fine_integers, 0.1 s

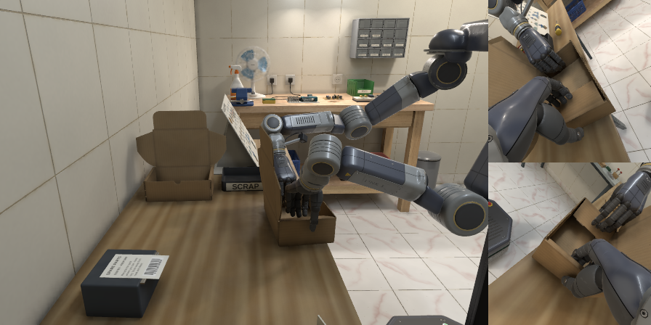R 567 -108 832, -1 0 -100, -24 97 0, 3, tips 15 38 123, 22 57 124, 5 55 125, -13 54 121, -27 56 109. L 538 89 868, 0 -1 -100, -16 99 -1, 57, tips 15 -11 125, 21 -84 125, 4 -82 125, -13 -83 122, -27 -83 111. Base. Camera 699 874 1289, 0 -95 -32, -100 1 -1
56718,-10828,83156,3742,-31140,10,322,1514,3812,12326,2235,5721,12370,490,5548,12493,-1258,5358,12084,-2743,5636,10872,53798,8862,86763,2567,-31299,102,5703,1518,-1114,12472,2094,-8432,12533,410,-8203,12492,-1275,-8296,12174,-2666,-8280,11089,0,0,0

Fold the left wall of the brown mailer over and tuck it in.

56724,-10819,83185,3740,-31138,-2,0,1459,7020,10675,2019,4034,11576,464,4401,11889,-1134,4807,11856,-2739,5677,10874,53793,8560,85711,2562,-31290,65,4111,1567,-2899,12216,2094,-7550,12478,409,-7719,12452,-1276,-7852,12174,-2762,-8078,10887,6,2,0
